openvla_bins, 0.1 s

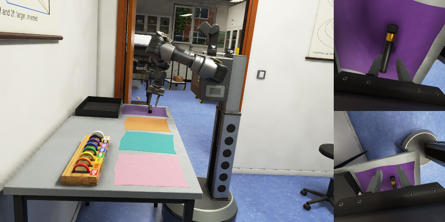R -108 -175 1984, -9 97 25, 99 7 9, 38. L -98 -48 1831, -25 94 23, 97 22 12, 37. Base. Camera 464, 9 -97 -25

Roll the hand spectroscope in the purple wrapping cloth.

135 136 123 128 128 128 88 134 130 123 128 129 125 86 128 128 128
